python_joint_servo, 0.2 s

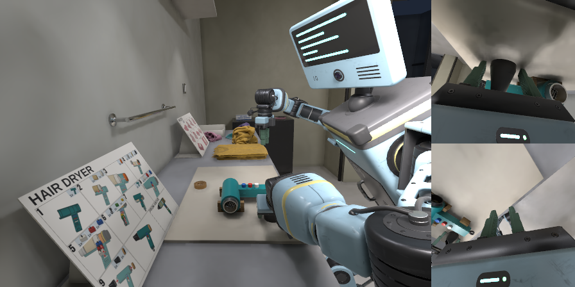R joints 141 59 -84 119 -72 103 -94, 432 -269 182, 0 0 -100, -40 -92 0, 26. L joints 123 59 -102 132 -90 39 165, 411 103 29, 9 -67 -74, 99 13 0, 70. Torso joints 295. Base. Camera 441 748 424, 21 -95 -23, -98 -21 -5
right.servo_j([2.466, 1.025, -1.473, 2.080, -1.257, 1.794, -1.636])
right.gripper.move(0.026)
left.servo_j([2.144, 1.034, -1.787, 2.298, -1.564, 0.679, 2.884])
left.gripper.move(0.070)
torso.move(0.295)
base.move(0.000, 0.000, 0.000)

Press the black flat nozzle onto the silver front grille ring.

left.servo_j([2.144, 1.035, -1.788, 2.302, -1.578, 0.677, 2.901])
left.gripper.move(0.043)
